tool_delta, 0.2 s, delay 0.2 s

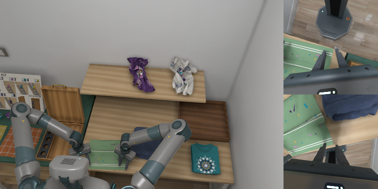R -141 1596 738, -14 98 -16, 86 3 -51, 39. L -389 1595 750, 10 98 -18, -94 4 -33, 40. Base. Camera 1637, -1 76 64, 100 1 0

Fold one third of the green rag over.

R506501522 L494500522 B500500500
